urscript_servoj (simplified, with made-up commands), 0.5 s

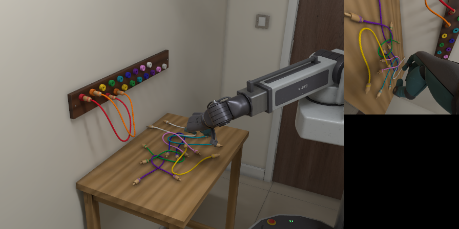R joints -52 80 49 -52 -89 39, 473 284 132, -3 -71 -70, 100 3 -7, 11, tips 17 26 104, 18 69 105, 7 36 87, -8 31 78, -18 32 70. Torso joints 703. Base. Camera 84 1476 784, 36 -84 -42, -92 -40 1
servoj([-0.9079, 1.3976, 0.049, -0.9156, -1.5450, 0.6787])
rq_move(224)
set_thumb([0.017, 0.026, 0.104])
set_index([0.018, 0.069, 0.105])
set_middle([0.007, 0.036, 0.087])
set_ring([-0.008, 0.031, 0.078])
set_little([-0.018, 0.032, 0.070])
set_torso([0.703])
set_base([0.000, 0.000, 0.0000])

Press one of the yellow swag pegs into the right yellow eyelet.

servoj([-0.8920, 1.3843, 0.043, -0.8702, -1.5750, 0.7725])
set_thumb([0.017, 0.025, 0.104])
set_ring([-0.008, 0.031, 0.077])
set_little([-0.018, 0.033, 0.071])
